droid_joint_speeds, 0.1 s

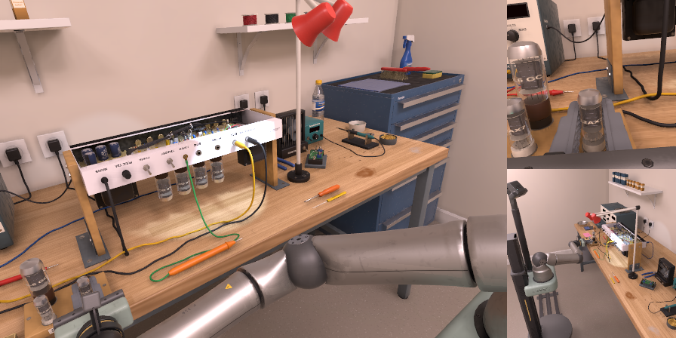R joints -21 112 94 74 157 94 -88, 587 521 850, 100 1 2, 1 -100 0, 20. Torso joints 465. Base. Camera 10 489 1291, 76 -50 -42, -57 -82 -6

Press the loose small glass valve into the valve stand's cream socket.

[-0.01, 0.02, 0.00, -0.02, 0.01, 0.00, 0.02, 1.00, 0.000, 0.000, 0.000, 0.00]
